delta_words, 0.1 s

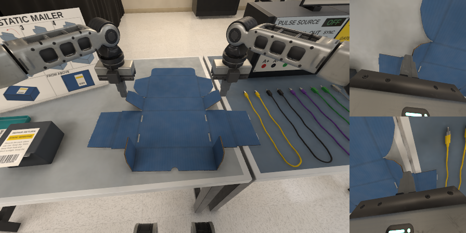R 181 367 428, 1 100 0, 100 -1 0, 0. L -189 367 423, -1 100 0, 100 1 2, 0. Base. Head -1 50. Camera 434, 0 76 65, 100 0 0

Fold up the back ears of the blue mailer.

R left 27 up 4 tipleft 1 L right 28 up 5 away 1 tipright 1 B500500500 E500500
